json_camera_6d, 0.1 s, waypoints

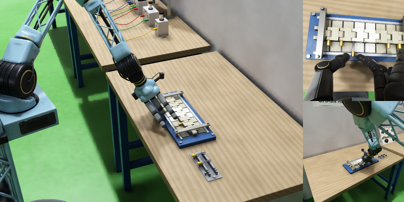R 40 34 1929, 48 65 58, 34 48 -81, 20, tips 0 -23 176, 30 122 159, 0 21 178, -30 120 161. Base. Camera 1138, -2 -84 -55
{"arm": {"position": [0.040, 0.034, 1.929], "rotation": [0.808, -0.589, -0.010, 0.337, 0.477, -0.812], "gripper": 0.020, "thumb": [0.000, -0.023, 0.176], "index": [0.030, 0.122, 0.159], "middle": [0.000, 0.021, 0.178], "ring": [-0.030, 0.120, 0.161]}, "base": [0.000, 0.000, 0.000]}

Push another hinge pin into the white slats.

{"arm": {"position": [0.027, 0.039, 1.921], "rotation": [0.828, -0.558, -0.049, 0.288, 0.500, -0.817], "gripper": 0.020, "thumb": [0.000, -0.023, 0.175], "index": [0.030, 0.124, 0.158], "middle": [0.000, 0.021, 0.178], "ring": [-0.030, 0.125, 0.157]}, "base": [-0.001, 0.000, 0.000]}
